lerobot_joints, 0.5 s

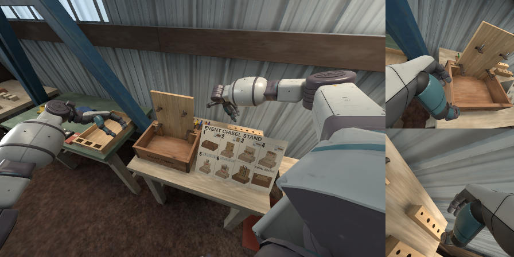R joints 92 69 -103 88 -132 94 -116, 570 -681 160, -58 -29 -76, 58 -80 -14, 57, tips 21 20 153, 29 97 155, 5 97 155. L joints 70 22 -47 59 97 -82 1, 775 35 234, -63 -44 -65, -71 67 23, 69, tips 21 -14 153, 30 -103 155, 6 -103 154. Torso joints 551. Base. Head -32 44. Camera 122 -44 735, 61 -38 -69, -53 -85 0
{"right_j1.pos": 91.7, "right_j2.pos": 68.5, "right_j3.pos": -102.7, "right_j4.pos": 87.9, "right_j5.pos": -131.8, "right_j6.pos": 94.5, "right_j7.pos": -116.0, "right_grip.pos": 48, "right_thumb_x.pos": 21.0, "right_thumb_y.pos": 19.6, "right_thumb_z.pos": 153.1, "right_index_x.pos": 29.4, "right_index_y.pos": 96.8, "right_index_z.pos": 154.7, "right_middle_x.pos": 5.4, "right_middle_y.pos": 96.8, "right_middle_z.pos": 154.8, "left_j1.pos": 70.4, "left_j2.pos": 22.2, "left_j3.pos": -47.4, "left_j4.pos": 58.6, "left_j5.pos": 97.2, "left_j6.pos": -82.1, "left_j7.pos": 1.4, "left_grip.pos": 58, "left_thumb_x.pos": 21.2, "left_thumb_y.pos": -13.5, "left_thumb_z.pos": 153.4, "left_index_x.pos": 29.7, "left_index_y.pos": -103.1, "left_index_z.pos": 154.7, "left_middle_x.pos": 6.0, "left_middle_y.pos": -102.7, "left_middle_z.pos": 154.5, "t1.pos": 550.7, "forward.pos": 0.0, "left.pos": 0.0, "turn_left.pos": 0.0, "pan.pos": -32.1, "tilt.pos": 43.9}

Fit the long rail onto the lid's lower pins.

{"right_j1.pos": 86.1, "right_j2.pos": 64.1, "right_j3.pos": -106.6, "right_j4.pos": 80.8, "right_j5.pos": -135.4, "right_j6.pos": 95.9, "right_j7.pos": -115.1, "right_grip.pos": 48, "right_thumb_x.pos": 21.1, "right_thumb_y.pos": 19.7, "right_thumb_z.pos": 153.1, "right_index_x.pos": 29.4, "right_index_y.pos": 96.4, "right_index_z.pos": 154.7, "right_middle_x.pos": 5.5, "right_middle_y.pos": 96.2, "right_middle_z.pos": 154.8, "left_j1.pos": 70.3, "left_j2.pos": 22.3, "left_j3.pos": -47.4, "left_j4.pos": 58.7, "left_j5.pos": 97.3, "left_j6.pos": -82.1, "left_j7.pos": 1.4, "left_grip.pos": 58, "left_thumb_x.pos": 20.9, "left_thumb_y.pos": -13.2, "left_thumb_z.pos": 153.3, "left_index_x.pos": 29.7, "left_index_y.pos": -103.2, "left_index_z.pos": 154.7, "left_middle_x.pos": 6.0, "left_middle_y.pos": -101.8, "left_middle_z.pos": 154.5, "t1.pos": 550.8, "forward.pos": 0.0, "left.pos": 0.0, "turn_left.pos": 0.0, "pan.pos": -32.1, "tilt.pos": 43.9}
